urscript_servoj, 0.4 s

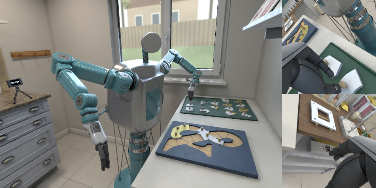R joints 70 147 -90 137 -106 30 -147, 198 -540 122, -5 0 -100, 88 -47 -5, 96, tips 15 -12 123, 21 106 124, 4 106 125. L joints 38 113 -62 114 142 -59 -110, 262 433 70, 0 0 -100, 0 100 0, 9, tips 15 -30 125, 15 -63 126, 6 -44 75. Torso joints 260. Base. Camera 635 -908 527, -52 80 -28, 84 54 -4
servoj([1.2274, 2.5605, -1.5702, 2.3949, -1.8553, 0.5251, -2.5712]) # right
rq_move(0) # right
set_thumb([0.015, -0.012, 0.123]) # right
set_index([0.021, 0.106, 0.124]) # right
set_middle([0.004, 0.106, 0.125]) # right
servoj([0.6659, 1.9650, -1.0847, 1.9957, 2.4719, -1.0296, -1.9283]) # left
rq_move(232) # left
set_thumb([0.015, -0.030, 0.125]) # left
set_index([0.015, -0.063, 0.126]) # left
set_middle([0.006, -0.044, 0.075]) # left
set_torso([0.260])
set_base([0.000, 0.000, 0.0000])

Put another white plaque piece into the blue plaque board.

servoj([1.2276, 2.5604, -1.5698, 2.3956, -1.8566, 0.5261, -2.5698]) # right
servoj([0.6525, 1.9320, -1.1015, 1.9781, 2.4552, -1.0122, -1.9338]) # left
rq_move(233) # left
set_thumb([0.015, -0.029, 0.125]) # left
set_base([0.000, 0.000, -0.0001])
